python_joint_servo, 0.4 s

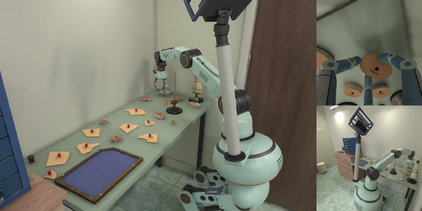R joints 26 47 45 2 74 114, 597 -303 59, 1 -8 -100, -77 -64 5, 49, tips 0 -28 145, 32 15 146, -31 15 146. Torso joints 89. Base. Camera -317 1100 631, 52 -76 -39, -83 -56 0
arm.servo_j([0.452, 0.817, 0.788, 0.028, 1.289, 1.996])
arm.gripper.move(0.049)
arm.move_thumb(0.000, -0.028, 0.145)
arm.move_index(0.032, 0.015, 0.146)
arm.move_middle(-0.031, 0.015, 0.146)
torso.move(0.089)
base.move(0.000, 0.000, 0.000)

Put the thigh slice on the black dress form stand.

arm.servo_j([0.438, 0.546, 1.037, 0.025, 1.315, 2.011])
arm.gripper.move(0.033)
arm.move_thumb(0.000, -0.025, 0.144)
arm.move_index(0.020, 0.011, 0.143)
arm.move_middle(-0.019, 0.011, 0.144)
